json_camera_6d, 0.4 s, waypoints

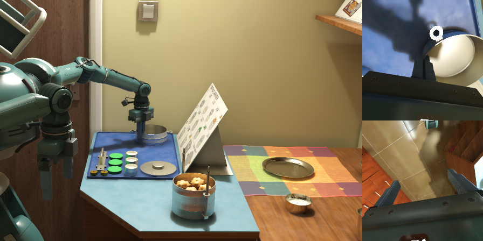R -289 148 1196, -4 95 31, 18 -30 94, 110. L -177 63 2219, -5 95 31, 65 -20 73, 3. Base. Camera 797, 5 -95 -31
{"right": {"position": [-0.289, 0.148, 1.196], "rotation": [-0.983, -0.094, 0.155, 0.176, -0.301, 0.937], "gripper": 0.110}, "left": {"position": [-0.177, 0.063, 2.219], "rotation": [-0.758, -0.238, 0.607, 0.650, -0.204, 0.732], "gripper": 0.003}, "base": [0.000, 0.000, 0.000]}

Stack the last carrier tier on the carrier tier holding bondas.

{"right": {"position": [-0.289, 0.148, 1.196], "rotation": [-0.983, -0.100, 0.154, 0.177, -0.295, 0.939], "gripper": 0.110}, "left": {"position": [-0.175, 0.053, 2.213], "rotation": [-0.760, -0.238, 0.605, 0.648, -0.205, 0.734], "gripper": 0.000}, "base": [-0.001, 0.000, 0.000]}
